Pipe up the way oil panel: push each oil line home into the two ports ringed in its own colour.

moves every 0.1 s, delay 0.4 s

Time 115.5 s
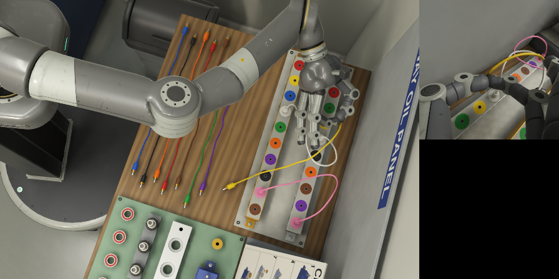C577 R578821337539549422415486449000t500488658i530594676m500506662r470595676e480756329

R500509501m500490494
R499503500500500500500m500489493
Rt500506497i500501500m500488492r500501500
Rt500507496m500486491
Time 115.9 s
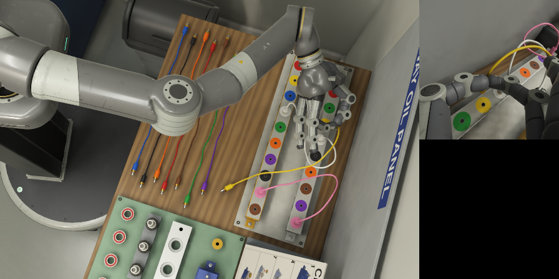C577 R578829337539549422415486449000t500488658i530594677m500506662r470594677e480760331

Rt500508495m500485489
Rt500509495m500483489
Rm500483488
hold
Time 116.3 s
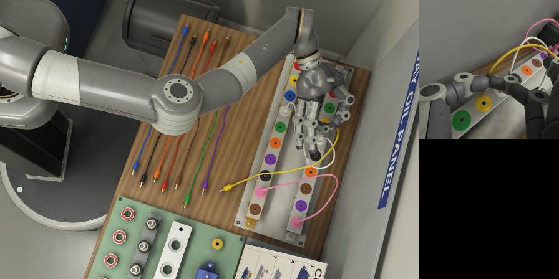C577 R578830337539550422415486449000t500488658i530595676m500506662r470595676e480761331

Rt500507496m500487491r500499500
Rt500505498i500499500m500490494
hold
hold
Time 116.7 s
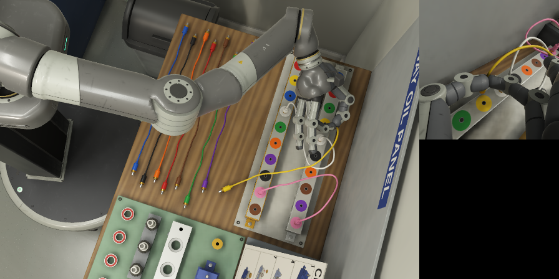C577 R578830337539550422415486449000t500488658i530594677m500506662r470595677e480761331

Ri500501500
hold
Rr500501500
hold
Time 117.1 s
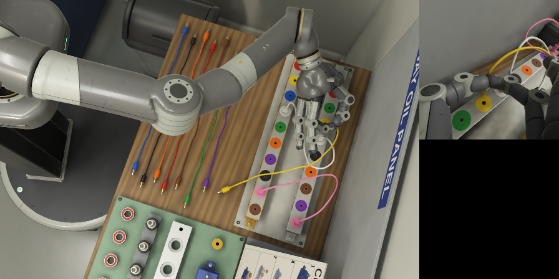C577 R578830337539550422415486449000t500488658i530593677m500506662r470594677e480761331

hold
hold
hold
hold
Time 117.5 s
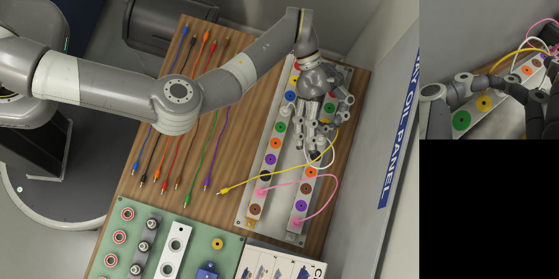C577 R578830337539550422415486449000t500488658i530595677m500506663r470595676e480761331

hold
hold
hold
hold
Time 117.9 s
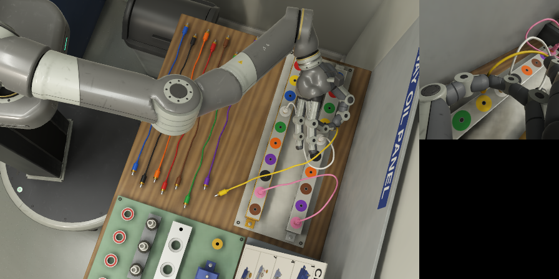C577 R578830337539550422415486449000t500488658i530595677m500506663r470595677e480761331

hold
hold
hold
hold
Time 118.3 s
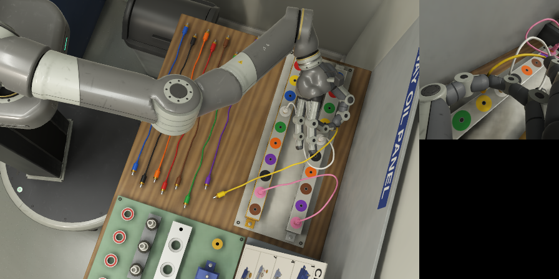C577 R578830337539550422415486449000t500488658i530595677m500506663r470595677e480761331

hold
hold
hold
hold
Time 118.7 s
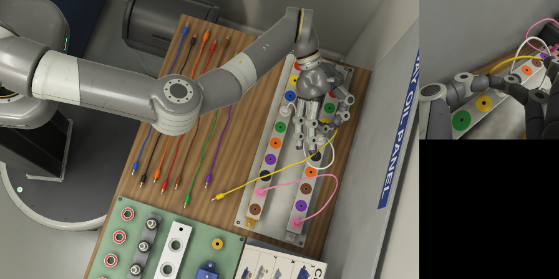C577 R578830337539550422415486449000t500488658i530595677m500506663r470595677e480761331

hold
hold
hold
hold
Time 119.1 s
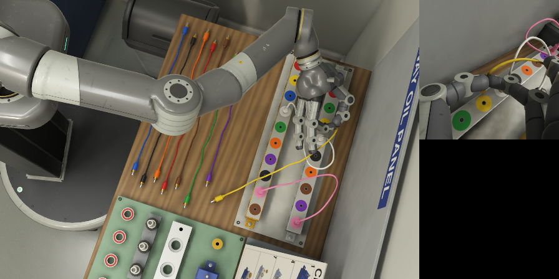C577 R578830337539550422415486449000t500488658i530595677m500506663r470595677e480761331

hold
hold
hold
hold
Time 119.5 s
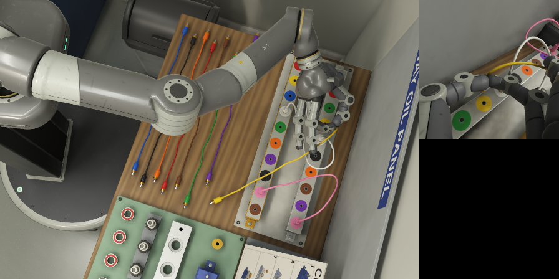C577 R578830337539550422415486449000t500488658i530595677m500506663r470595677e480761331

hold
hold
hold
hold
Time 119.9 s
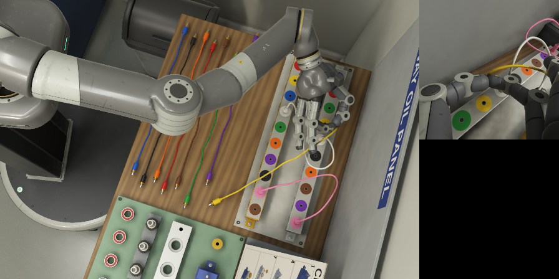C577 R578830337539550422415486449000t500488658i530595677m500506663r470595677e480761331

hold
hold
hold
hold
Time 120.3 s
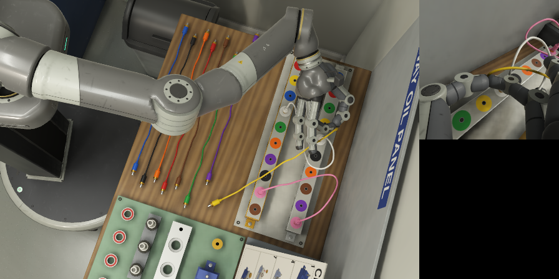C577 R578830337539550422415486449000t500488658i530595677m500506663r470595677e480761331

hold
hold
hold
hold
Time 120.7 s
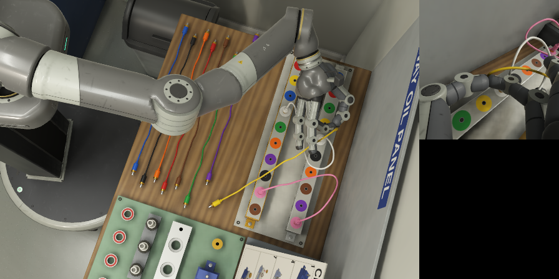C577 R578830337539550422415486449000t500488658i530595677m500506663r470595677e480761331

hold
hold
hold
hold
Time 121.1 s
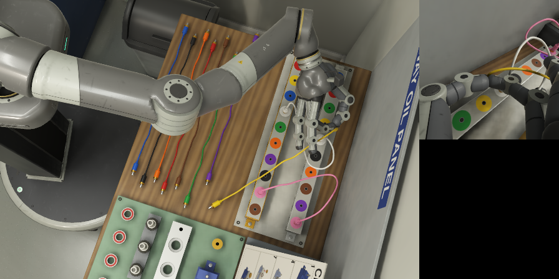C577 R578830337539550422415486449000t500488658i530595677m500506663r470595677e480761331

hold
hold
hold
hold
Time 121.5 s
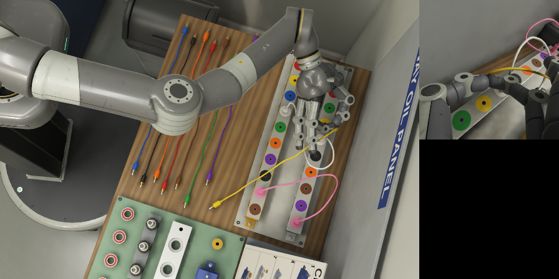C577 R578830337539550422415486449000t500488658i530595677m500506663r470595677e480761331

hold
hold
hold
hold
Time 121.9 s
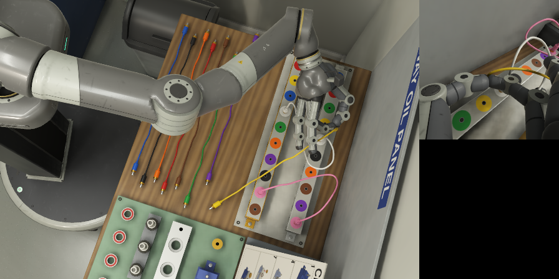C577 R578830337539550422415486449000t500488658i530595677m500506663r470595677e480761331

hold
hold
hold
hold
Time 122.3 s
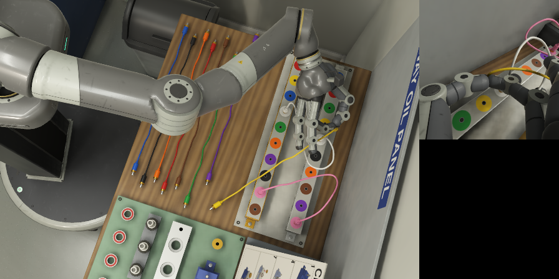C577 R578830337539550422415486449000t500488658i530595677m500506663r470595677e480761331

hold
R500489500e499498496
R500477500
R500466500
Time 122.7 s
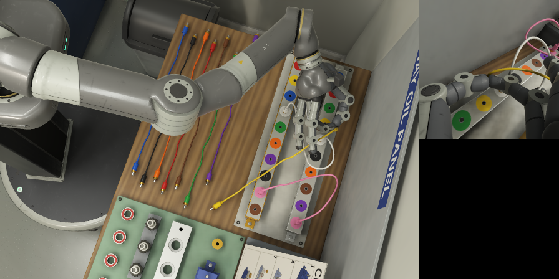C577 R578830337539550422415486449000t500488658i530595677m500506663r470595677e480761331

R498460502501501500500
R493457506505504501500t500505497m500489493e501478495
R488458509508508502500t500506497m500488492e501479499
R485465512511510503500t500507496m500487491
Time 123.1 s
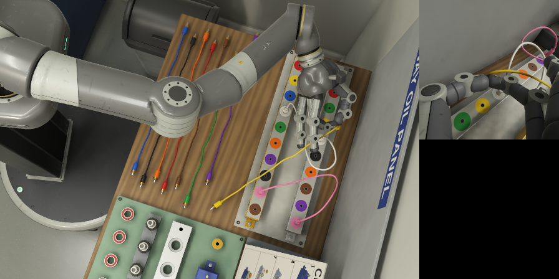C577 R578821337539550423415486448000t500488658i530595677m500506663r470595677e479756329

R482473515512511503500m500485490
R481477516513512503500t500508495m500484489
R481479516513513504500t500509495m500483488
R481482516513513504500
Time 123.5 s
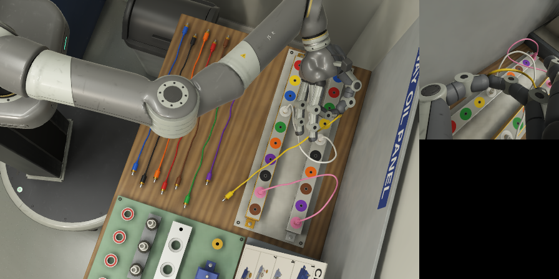C577 R572802341529561426410491457000t500488658i530595677m500506663r470595677e479746327

R481486517514512503500e499482503
R481491516514512503500e499487501
R481495516513512504500
R481501518513512504500
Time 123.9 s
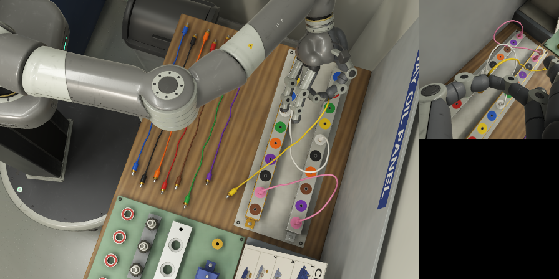C577 R563793349514576436404494472000t500488658i530595677m500506663r470595677e479736328

R481508519514512504500
R482514519514513503500
R483520519514512503500e499510491
R482527520514512504500e499517489
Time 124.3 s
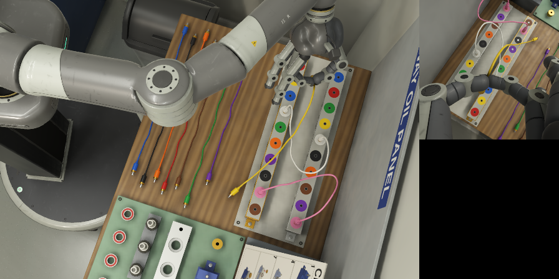C577 R554793357501587451401494488000t500489658i530595677m500506663r470595677e478730328

R483531520513512504500e499521489
R484535521513511503500e499525488
R485538520513510502500e498528486
R485539519512510502500e496531485
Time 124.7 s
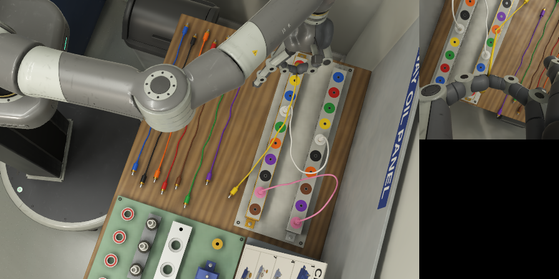C577 R546803366489595471401490505000t500489658i530595677m500506663r470595677e477733324

R484539520512510503500e495532487
R484539520512510503500e493532486
R485538519512510502500e492534486
R487536517511509502500e491534488
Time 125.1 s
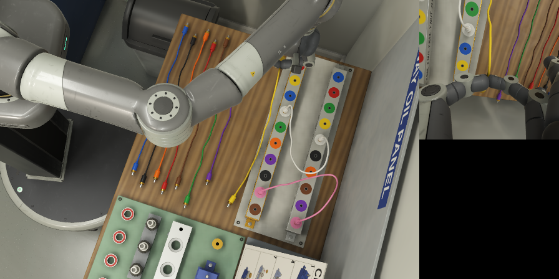C577 R540818375484598489403486517000t500489658i530595677m500506663r470595677e476745319

R490533515509507501500e492532493
R494530509505504501500e494526498
R498524505e497517502
R500519503t500508495m500484489e498512503
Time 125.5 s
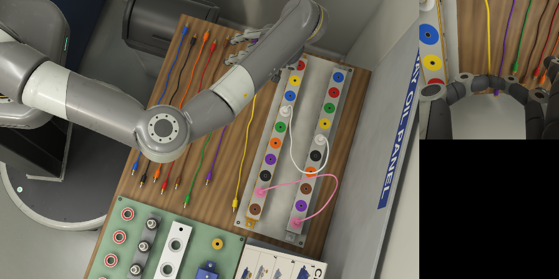C577 R534835384480597509407478529000t500489658i530595677m500506663r470595677e473759314

R500515502t500506496m500487491
R501508501t500503497i500507496m500493493r500507496
Rt500496499i500520488m500503496r500520488
Rt500492501i500521487m500511498r500521487
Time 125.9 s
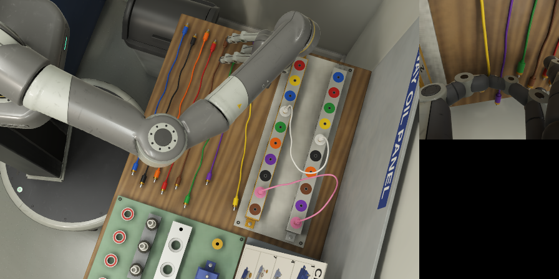C577 R532847387479597514408476531000t500488658i530595677m500506663r470595677e472768314

Rt500491501i500517489m500512499r500517489
Ri500513491r500513490
Rt500497500i500509493m500504500r500509493
Ri500507494r500507494
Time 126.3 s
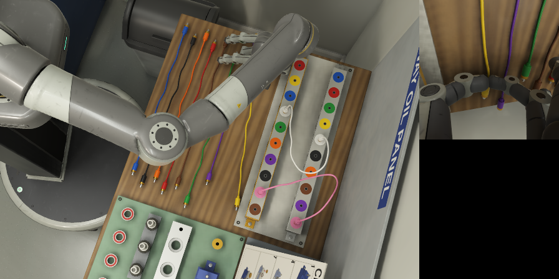C577 R533848388479597514408476531000t500486657i530610668m500509660r470610668e472769315

R500501500
R500504500i500503497
R499507500i500503497
R500506499
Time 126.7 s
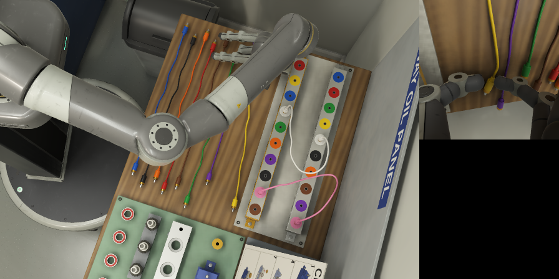C577 R533848388479597514408476531014t500480658i530621660m500518660r470623658e472769315

R500505499501500501500
Rt500504501i500505496m500495500
hold
Rt500504501
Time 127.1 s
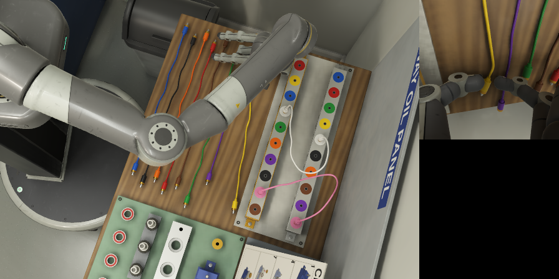C577 R533849388480597514408477531014t500481657i530620661m500518660r470625657e472770315

Rt500504500m500495500
Rt500500499m500498499r500500501
Rt500503498i500497502m500493496r500497503
Rt500506496i500493506m500488493r500493506
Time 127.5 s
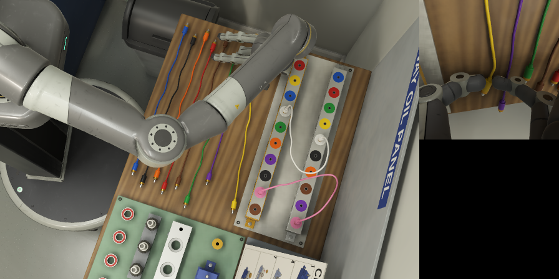C577 R533849387481597514408478531007t500484658i530624658m500514660r470625657e471770314

Rt500508496i500493506m500487492r500493506
R499503500t500509496i500492506m500486492r500492506
R499502500i500492506r500492506
R499499501i500492506r500492506
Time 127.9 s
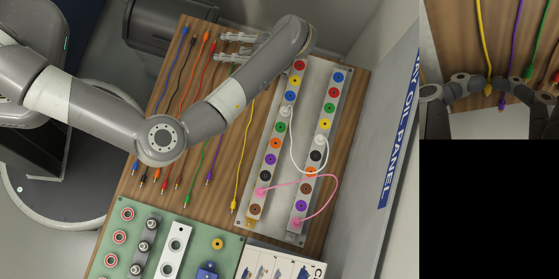C577 R533849387481597514408477531005t500484657i530622660m500512660r470622659e471770314

R499494501t500509495i500492505r500492505
R499487500i500492505r500492505e501493498
R500479499t500510494i500492505r500492505e501490497
R502471494498499500500i500492505r500492505e503483498
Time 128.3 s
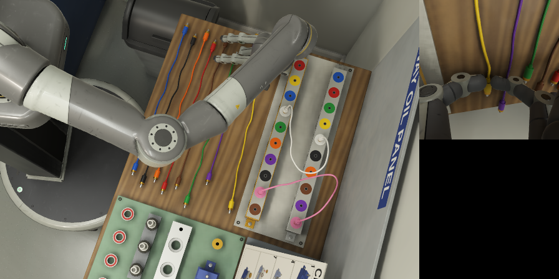C577 R533849387480597514408477531005t500484658i530612667m500512660r470613666e471770314

R504463485494496500500r500492505e505471499
R506460477492493499500e505466499
R508459472490492499500e503464499
R508460469489492499500e504463502
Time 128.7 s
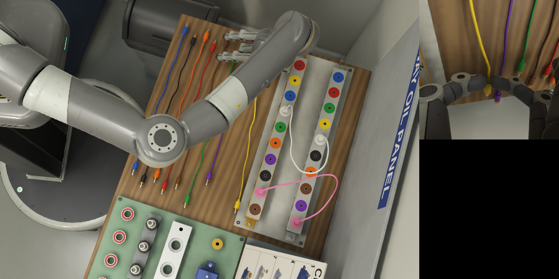C577 R533838385480597512407477530005t500484658i530602674m500512660r470602673e472765313

R508460469489491499500
R509459468488491499500e501464504
R509461468488492500500e500469505
R509461469489492500500e499468505
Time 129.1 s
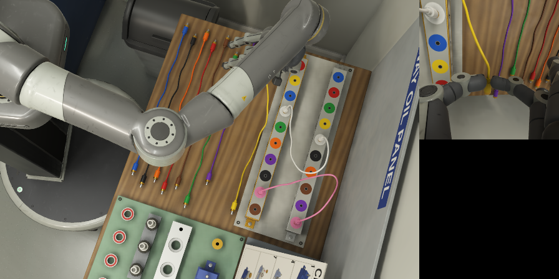C577 R536820372482598495404483522005t500484658i530599675m500512660r470598676e473749312

R508460469488491499500e497470503
R507460469488491498500
R508461469489492499500
R508462470489492499500e495475502
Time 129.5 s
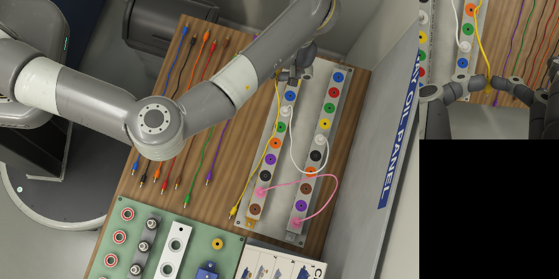C577 R540802358485596476401487511005t500484658i530599675m500512660r470598676e473734313

R508464471489492499500e493474502
R506470476491494499500e493474504
R504478483493496499500
R503487490496497500500
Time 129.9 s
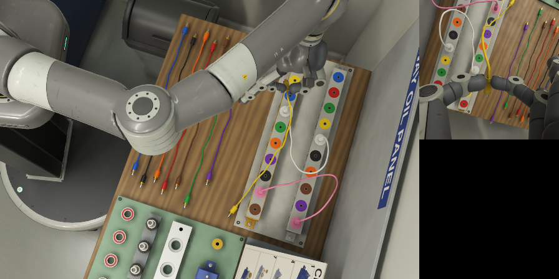C577 R543787345490592461401490501005t500484658i530599675m500512660r470598676e471722313

R501495496498499500500
R500500499
hold
hold
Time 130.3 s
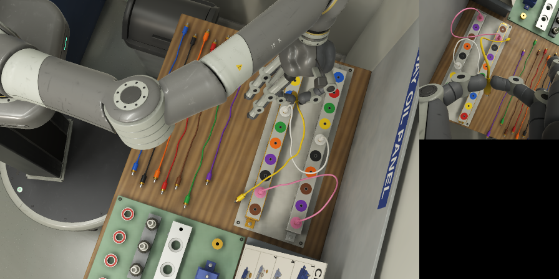C577 R545776337494587451401490495005t500484658i530599675m500512660r470598676e468714314

R506507501498497499500
R512515501495494499500i500500499m500487493r500500499
R519524502492491499500e511524507
R524529503490488498500e514535508
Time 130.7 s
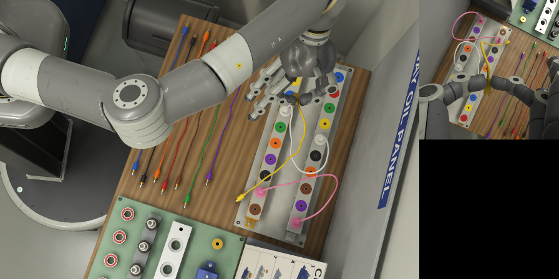C577 R546776337495587450401491494005t500484658i530599675m500512660r470598676e468714314

R526532503488486497500i500496501r500497501
R527533503488486496500
R528533503488486496500e509540509
R527534502488486497500e507540509
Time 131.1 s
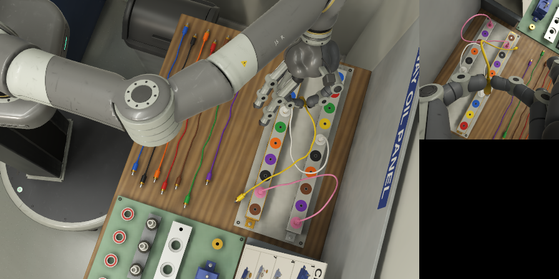C577 R553786337503581441402491483005t500484658i530599674m500512660r470597675e473724318

R525535502489487497500e504535508
R523534502490487496500
R520533502491488497500
R517531501493491497500e501524507
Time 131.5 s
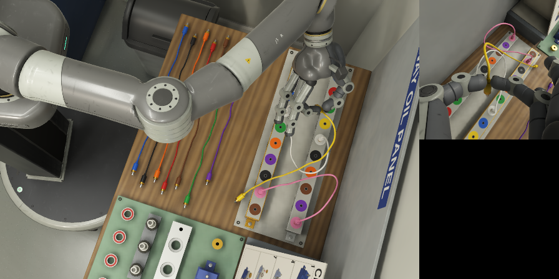C577 R566800338519569430407489465005t500484658i530595676m500512660r470595676e478741323

R513530501495493498500e500521506
R508528501497495498500e500516505
R504525500e499513503
R501524500e499513503
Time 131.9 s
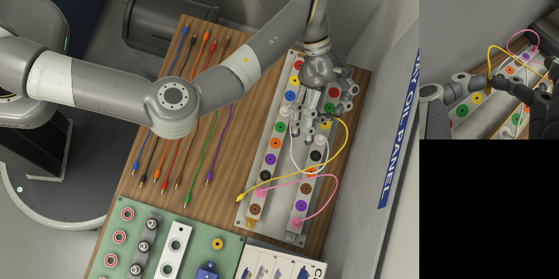C577 R576816338533557425414486451005t500484658i530595676m500512660r470595676e479753328

R500520500500499500500
R499517500
R500509500
R500503500
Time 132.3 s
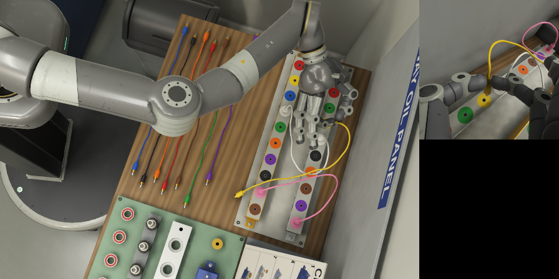C577 R578828338536555425415486449005t500484658i530595676m500512660r470595676e479760330

hold
hold
hold
hold
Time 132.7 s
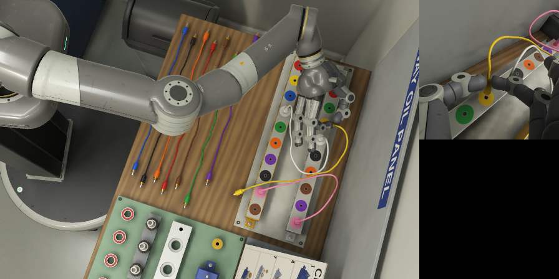C577 R578831338536555425415486449005t500484658i530595676m500512660r470595676e479762331

hold
hold
hold
hold
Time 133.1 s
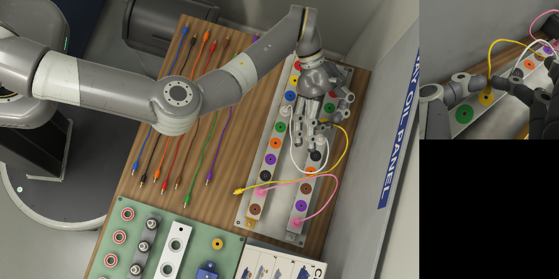C577 R578831338536556425415486449005t500484658i530595676m500512660r470595676e479762331

R500503499
R500507499
R500507500
R500506500
R500505500
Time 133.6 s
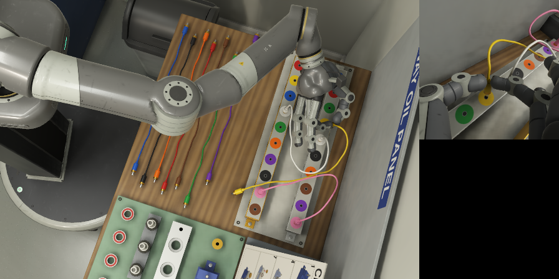C577 R578832338536556425415486449005t500484658i530595676m500512660r470595676e479762331

R500504500t500510493m500487493
R498502502t500508495i500499501m500489495
R497501504m500488494
R496501505t500509495m500487494
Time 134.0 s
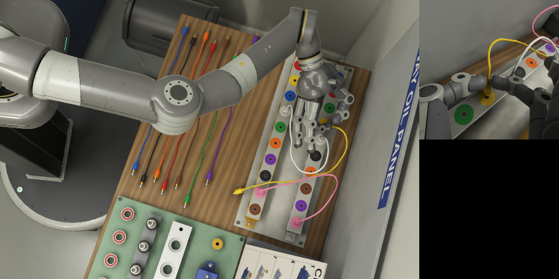C577 R578834338536555425415486449002t500486657i530595676m500511660r470595676e479764332

R495502506t500509496m500486492
R495503506m500485491
R495504506
R495505507
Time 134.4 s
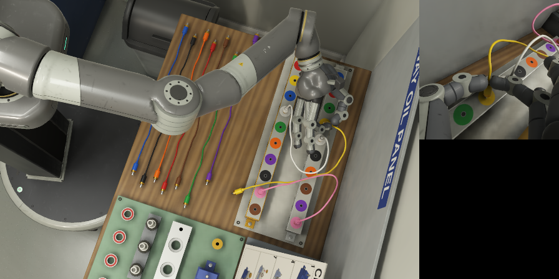C577 R577834338536555425415486449002t500486657i530594676m500511660r470595676e479764332

R496502504
R497500502t500505497m500491495
Rt500503498m500495497r500499501
Rr500499500
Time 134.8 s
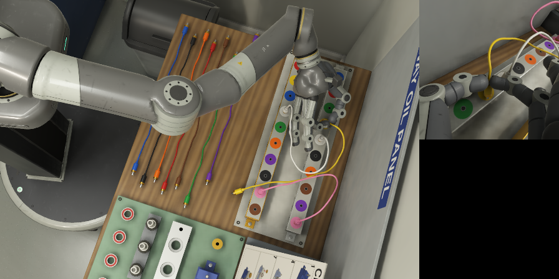C577 R576835341536556425415486448000t500488657i530594677m500508659r470595676e479764332

Rm500494497
hold
hold
R501493500499500499500
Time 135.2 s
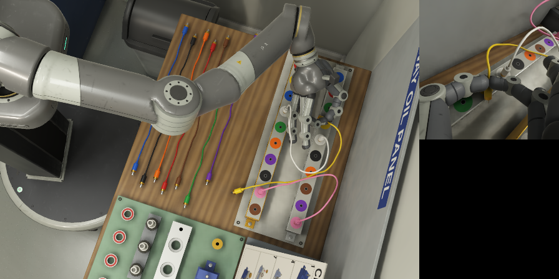C577 R575835341536556425415486449000t500488657i530594677m500509659r470594677e479764332

R501487499498500498500e501498499
R503488497494500496500
R505494495491501494500
R506497494489501493500
